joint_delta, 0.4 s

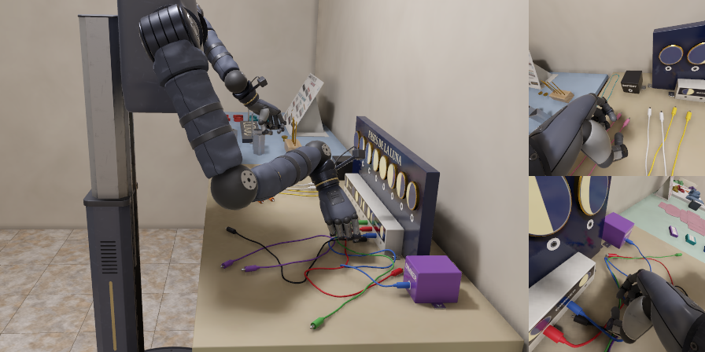R joints 22 21 -52 97 -3 -102 134, 492 -165 33, 29 17 -94, 16 -98 -12, 7, tips 18 31 106, 18 63 108, 6 44 73, -10 40 65, -22 39 58. L joints 25 100 -75 139 0 -49 136, 347 379 164, 22 -26 -94, -77 -64 0, 12, tips 17 -28 106, 18 -66 108, 6 -43 74, -10 -40 66, -21 -39 60. Torso joints 825. Base. Camera 186 -1346 558, 7 95 -30, 100 -7 2

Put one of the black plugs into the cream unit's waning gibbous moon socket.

R467643389644463644387501t500500500i500501500m500500502r500500501l500500501 L500501500500501501500501t500501501i500500500m500500500l500500500 B500500500
